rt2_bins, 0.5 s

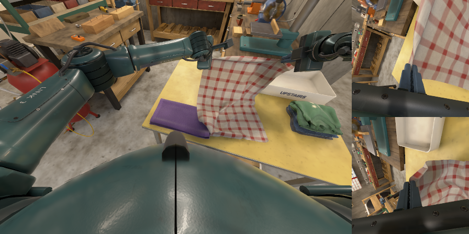R 568 -441 1074, 77 -5 -64, -64 -3 -77, 2. L 639 -155 1038, 71 -42 -57, -62 3 -78, 3. Base. Head 0 54. Camera 102 0 1328, 58 0 -81, 0 -100 0

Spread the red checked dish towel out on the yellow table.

0 160 149 124 124 125 145 255 129 156 124 112 135 140 245 128 128 128 128 128
